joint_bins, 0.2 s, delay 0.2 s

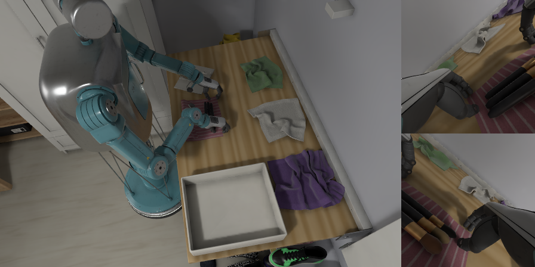R joints 19 16 -52 94 -11 -67 64, 435 -72 797, 5 7 -100, 99 -9 4, 28, tips 15 25 124, 21 69 125, 4 69 125. L joints 16 25 -42 96 4 -55 44, 453 142 796, 3 -9 -100, -100 8 -4, 28, tips 15 -25 124, 21 -68 125, 4 -68 125. Torso joints 390. Base. Camera 328 -798 1915, 1 55 -84, 98 -18 -11

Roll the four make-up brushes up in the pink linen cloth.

128 128 128 127 128 129 128 76 128 128 128 128 129 128 128 129 128 128 127 128 126 128 130 128 69 128 125 128 128 129 127 128 128 128 128 128 128 128
